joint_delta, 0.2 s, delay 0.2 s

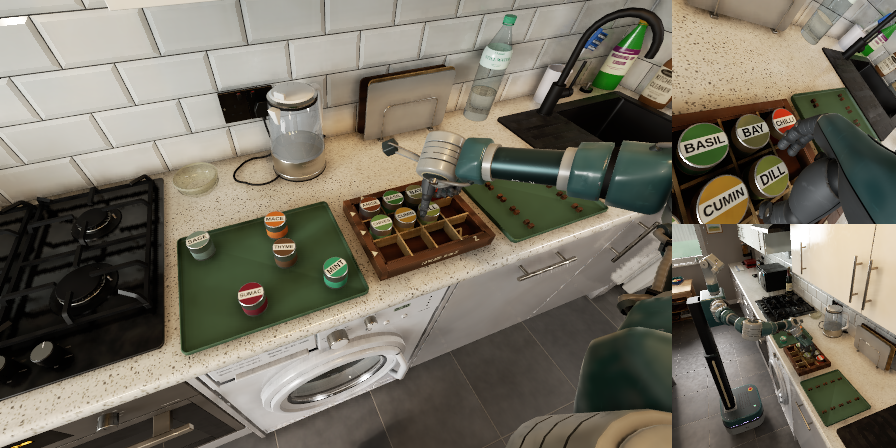R joints 98 70 -117 101 -130 71 -83, 539 -418 992, -1 0 -100, 61 -79 -1, 62, tips 15 8 125, 23 85 126, 6 85 125, -10 40 65, -21 39 60. Torso joints 787. Base. Head -20 49. Camera 126 -33 1506, 62 -22 -75, -34 -94 0

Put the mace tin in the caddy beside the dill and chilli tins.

R506377504505540592620504t500498500i500502500m500502500r500500500l500500500 B500500500
